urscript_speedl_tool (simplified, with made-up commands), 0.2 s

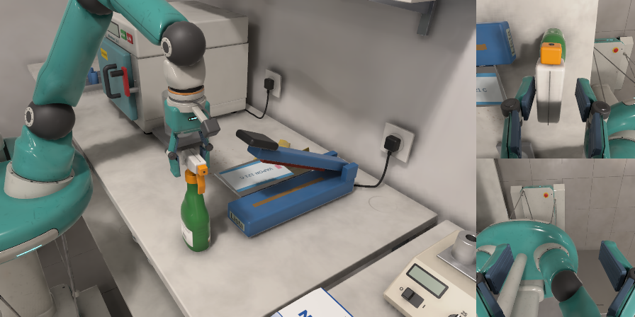R -594 231 423, 0 100 0, -83 0 -55, 96. L -85 396 645, 0 100 0, -88 0 -47, 48. Camera 596, 1 51 86, 100 -2 0

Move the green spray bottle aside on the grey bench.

right: speedl(in_tool([0.000, 0.000, 0.000, 0.00, 0.00, 0.00]), a=5)
right: rq_move(0)
left: speedl(in_tool([-0.012, -0.019, -0.006, 0.00, 0.00, 0.00]), a=5)
left: rq_move(173)
